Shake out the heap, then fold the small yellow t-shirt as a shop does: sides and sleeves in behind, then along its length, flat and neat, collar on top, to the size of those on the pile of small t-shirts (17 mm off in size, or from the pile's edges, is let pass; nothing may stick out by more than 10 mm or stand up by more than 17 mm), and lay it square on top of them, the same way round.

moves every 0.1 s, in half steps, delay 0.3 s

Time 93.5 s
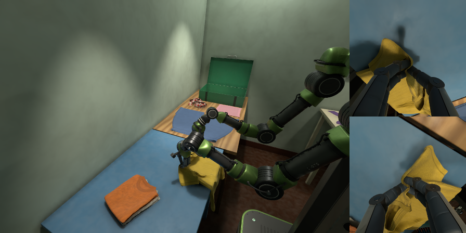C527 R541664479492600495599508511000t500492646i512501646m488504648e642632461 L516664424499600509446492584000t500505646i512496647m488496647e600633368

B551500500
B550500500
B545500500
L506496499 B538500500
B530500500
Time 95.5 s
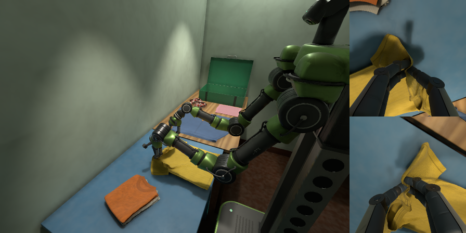C527 R503665497493600495599508511000t500492646i512501646m488504648e605632479 L477664442499600509446492584000t500505646i512496647m488496647e562633386

hold
R500506500499502490500 L500506500494498493500
R497514503497502480500 L495514503486498485500
R495518503496502474500 L491520506481498480500
R493520504495504472500 L489522507480498478500
R495520503497504472500 L493522506480498478500
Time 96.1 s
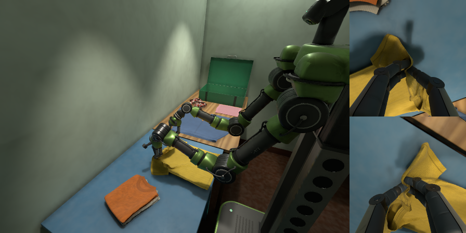C527 R502665497494600495599507511000t500492646i512501646m488504648e604632479 L477665442500600508446493584000t500505646i512496647m488496647e562633386

R495520503497504472500 L493520504483496480500
R497520503496502476500 L495520503485496483500
R495520503496502483500 L495520503490496486500
R496522501495502487500 L495520503493498487500
R496520501495504487500 L495520503493498487500
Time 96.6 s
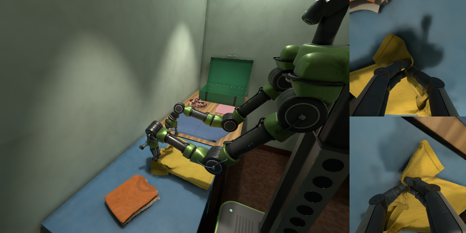C527 R501669497513599492599488509000t500492646i512501646m488504648e593625482 L475669443515599495445513583000t500505646i512496647m488496647e552626393

R497520503495504487500 L495520503493498489500
R495520503495504487500 L497520503493498489500
R495522503495502489500 L496522501493498489500
R496520501495502489500 L496518501493498489500
L500512500496498493500
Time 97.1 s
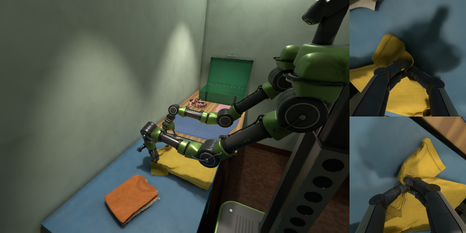C527 R500674498526596487596475508000t500492646i512501646m488504648e586618484 L474674444526596488445525580000t500505646i512496647m488497647e545619397

R500504500 L502504500
hold
hold
hold
hold
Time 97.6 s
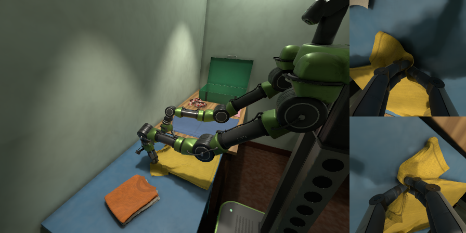C527 R499679498534593483594467507000t500492646i512501646m488504648e580612486 L473679444534593484446533578000t500505646i512496647m488497647e541614399

hold
R504498499
hold
L504496499
hold
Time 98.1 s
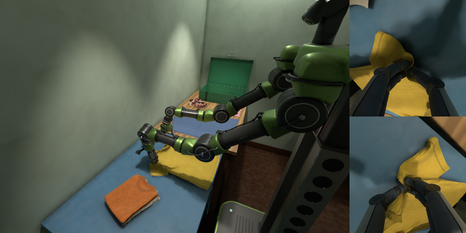C527 R499679498533593484594467507000t500492646i512501646m488504648e580612486 L473679444533593484446533578000t500505646i512496647m488497647e541614399

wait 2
Rt500525485i500482490m500479488 Lt500475484i500520489m500520489
R504496499t500510493i500498496m500494494 Lt500491493i500504495m500504495
Rt500491499i500514500m500512499 Lt500511499i500487499m500487499
Rt500484500i500521501m500519499 Lt500518500i500482500m500486499
Rt500482502i500522502m500520501 Lt500521502i500481501m500480501
Rt500489501i500513501m500512500 Lt500512501i500489501m500488501
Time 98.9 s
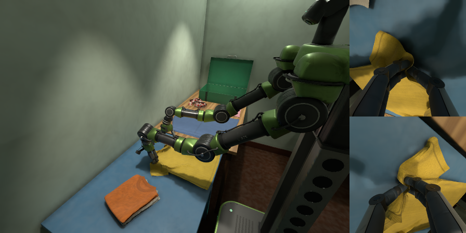C527 R499679498533593484594467507000t500492646i512501646m488504648e581612486 L473678444533593484446533578000t500506646i512496647m488497647e541614399

Rt500497500i500505500m500504500 Lt500504500m500494501
Rt500499500 Lt500499500
Lt500499500
Rt500501500i500499500 L502496500i500501500
R502496500t500504499i500497499m500497499
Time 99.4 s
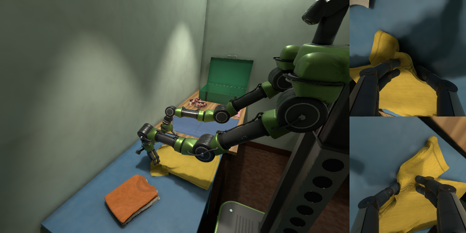C527 R499678498533593484594467507031t500476645i512523646m488524646e581613486 L473678444533593484446533578031t500524645i512477647m488477647e541614399

Rt500508498i500494499m500494499
R500494502t500508497i500493498m500493498 L502496500
R499494502t500505499i500496499m500496499 L498494500i500499500
R497494503t500501500i500498500m500499500 L496494501
R493494504t500498502i500501501m500501501 L493494504
R491494504502500501500t500492503i500506502m500506502 L489494505500500502500
R487494505504498507500t500493502 L487492507504502507500
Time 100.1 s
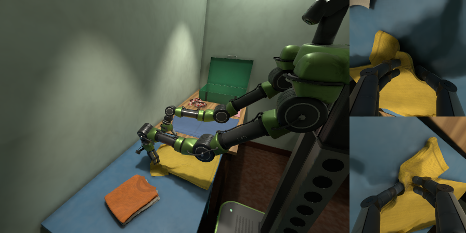C527 R499678499533593484594467507017t500484643i512517645m488517645e580612486 L473678444533593484446533578030t500524645i512478647m488477647e541614399

R485492506505496513500m500504501 L485490508507502513500
R484492508506496517500i500502500 L484490508508504516500
R484490508509496518500 L484490508508504516500
R487490507508498516500 L487492507508504516500
R493486506506494517500 L492486502510506516500
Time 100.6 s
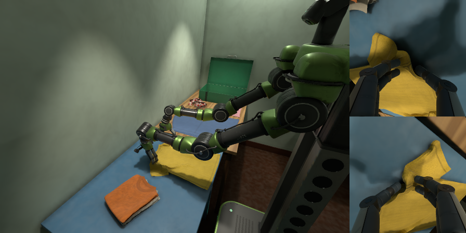C527 R496677500530594486595470507029t500477646i512522647m488523647e579611486 L470677446530594486446529579031t500524645i512477647m488477647e540613400

R504478507506488517500 L497478497510512516500
R515466509506482517500 L503466489510518514500
R521452509506480517500 L506454482510520514500
R525444510504478517500 L508446475510520514500
R528442514504478516500 L509442471508520515500
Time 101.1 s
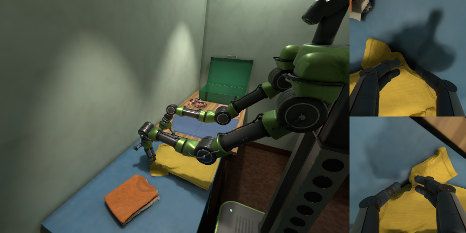C527 R493675502518598492598483510030t500476646i512523647m488523647e584616485 L467675447518598491447517583031t500524645i512477647m488477647e543617397

R531446515504478516500 L509444469508522515500
R533452516506478515500 L508452467508522515500
R533464516505480513500 L512464464507522513500
R531474517502480508500 L515474463507520511500
R531482517500480502500 L521482460504520509500
